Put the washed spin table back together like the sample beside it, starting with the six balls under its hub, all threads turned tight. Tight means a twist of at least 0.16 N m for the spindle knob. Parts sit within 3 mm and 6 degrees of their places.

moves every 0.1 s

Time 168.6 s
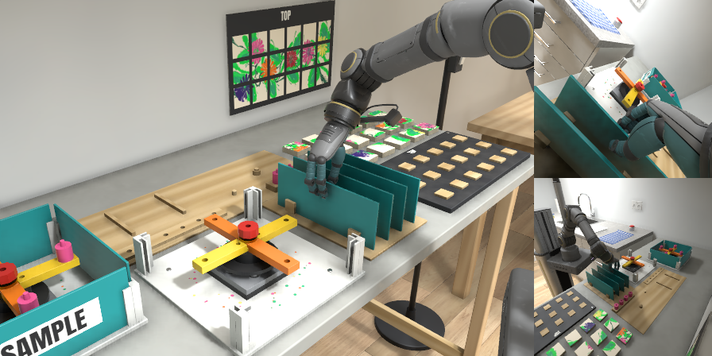C526 R525599449500600500428500430008t513528604i520548606m505549605e579523407

Ri500494500m500495500
Rt500503501i500495500m500495500
Rt500503500m500496500
Rt500502499i499497499m500499499
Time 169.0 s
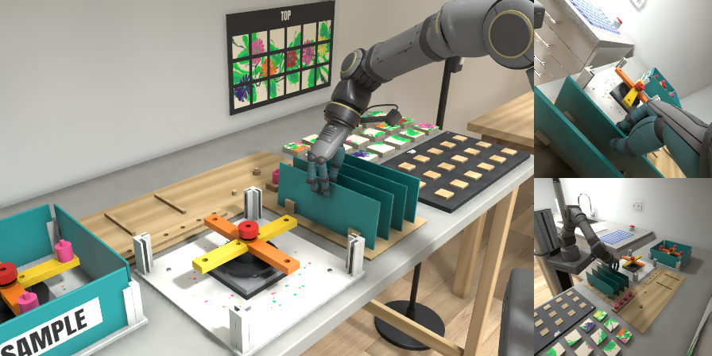C526 R524599449500600500428500430002t513529605i521544606m505544606e579523407

Rt501508497i498495498m500497498
Rt501513495i497492497m499495496
Rt501514495m499494497
Rt501514495i498491497m499494497
hold
R500494500
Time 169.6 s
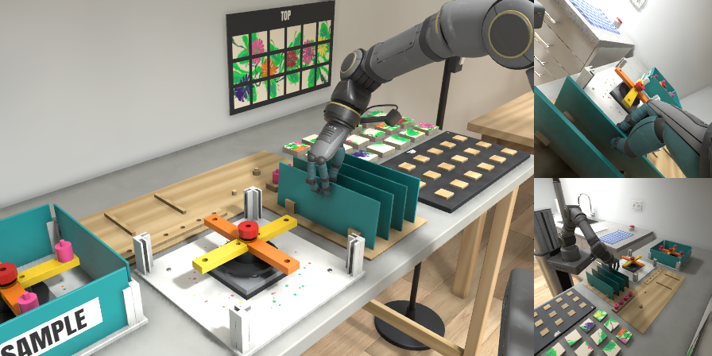C526 R524599449500600500428500430000t513531604i521542606m505543605e579523407

R500483500
R498468499
R495453495
R486445486
